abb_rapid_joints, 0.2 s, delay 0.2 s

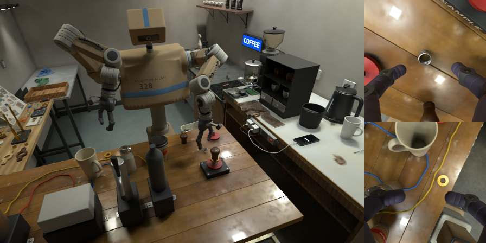R joints 146 20 -132 116 -73 29 -34, 370 -307 1306, 12 -33 -94, -93 -37 1, 48, tips 0 -33 131, 0 32 131. L joints 111 1 -129 70 -60 32 -76, 471 140 1161, 0 0 -100, 56 -83 0, 62, tips 0 45 146, 0 -34 147. Torso joints 725. Base. Camera 1227 -196 1829, -80 24 -55, 32 95 -5
T_ROB_R: MoveAbsJ [145.6,19.6,-131.8,116.0,-72.8,29.2,-33.5], vmax, fine, tool0;
T_ROB_R: g_MoveTo 48.3;
T_ROB_R: Set_thumb [0.0,-32.8,130.6];
T_ROB_R: Set_index [0.0,32.1,131.3];
T_ROB_L: MoveAbsJ [111.0,1.0,-128.7,69.9,-60.0,32.1,-75.7], vmax, fine, tool0;
T_ROB_L: g_MoveTo 62.1;
T_ROB_L: Set_thumb [0.0,44.6,146.4];
T_ROB_L: Set_index [0.0,-34.2,147.0];
Set_torso [725.1];
Set_base [0.0,0.0,0.0];

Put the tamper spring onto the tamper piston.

T_ROB_R: MoveAbsJ [145.5,19.6,-131.8,116.0,-72.8,29.1,-33.5], vmax, fine, tool0;
T_ROB_R: g_MoveTo 48.9;
T_ROB_R: Set_thumb [0.0,-32.9,130.5];
T_ROB_R: Set_index [0.0,32.7,130.8];
T_ROB_L: MoveAbsJ [109.6,1.4,-127.7,69.2,-61.1,30.8,-76.2], vmax, fine, tool0;
T_ROB_L: g_MoveTo 46.3;
T_ROB_L: Set_thumb [0.0,35.6,146.5];
T_ROB_L: Set_index [0.0,-29.2,147.0];
